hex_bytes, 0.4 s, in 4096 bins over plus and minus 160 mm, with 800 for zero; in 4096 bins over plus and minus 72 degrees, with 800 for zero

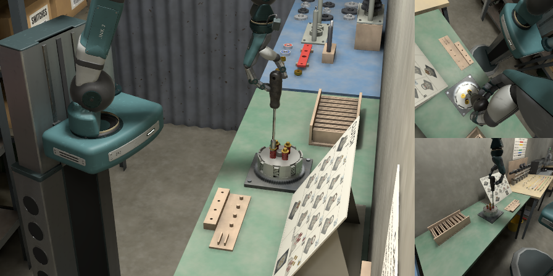R 158 740 1569, 59 80 -4, -80 60 5, 38, tips 15 19 124, 24 72 126, 6 73 125. Base. Camera 1041, -1 50 86, 100 2 0

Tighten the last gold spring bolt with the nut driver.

7ED7F9816800A5DB2CC337F47EE8098008008008007F17FD800800800
